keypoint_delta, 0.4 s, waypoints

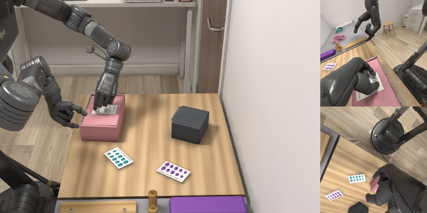R -263 840 1147, 86 50 -1, -49 85 16, 33, tips 15 13 124, 15 80 125, 6 43 74, -10 40 66, -22 39 60. L -235 908 1335, -34 94 4, 6 -2 100, 8, tips 14 -30 124, 15 -64 125, 6 -44 74, -10 -40 66, -21 -39 59. Base. Camera 1000, 0 57 83, 100 -1 0

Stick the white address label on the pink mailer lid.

R500500500499501499499501499i500500500m500500499r500500499l500500500 L497512500499500503498499494t501500501i500500500m500500500r500500500l500500499 B500500500
